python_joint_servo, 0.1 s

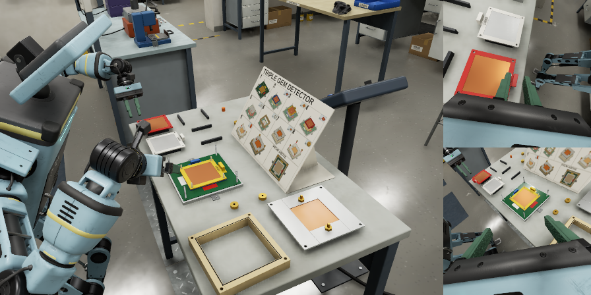R joints 78 65 -16 118 -66 83 -22, 445 -259 227, 24 73 -64, 95 -32 0, 110. L joints 120 109 -92 132 -57 66 -58, 319 357 80, 19 -62 -76, -96 -29 0, 26. Torso joints 390. Base. Camera 554 -1004 749, 7 84 -54, 99 -12 -5
right.servo_j([1.357, 1.135, -0.283, 2.056, -1.160, 1.450, -0.388])
right.gripper.move(0.110)
left.servo_j([2.092, 1.909, -1.598, 2.304, -1.001, 1.155, -1.010])
left.gripper.move(0.026)
torso.move(0.390)
base.move(0.000, 0.000, 0.000)

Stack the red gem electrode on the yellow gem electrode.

left.servo_j([2.069, 1.894, -1.624, 2.308, -1.025, 1.121, -1.020])
